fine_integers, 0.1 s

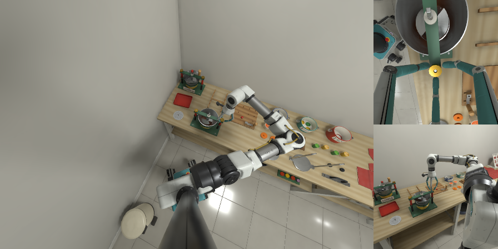R 366 -435 994, 0 1 -100, 22 -98 -1, 34, tips 0 -23 200, 22 12 200, -20 12 199. Camera 46 -31 1892, 38 -12 -92, -32 -95 -1
36650,-43503,99440,-31136,-3437,57,3404,0,-2301,19981,2155,1155,20006,-1962,1164,19878

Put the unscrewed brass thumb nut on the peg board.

36571,-43486,99398,-30636,6837,93,3437,0,-2309,19978,2122,1136,19908,-1965,1155,19912
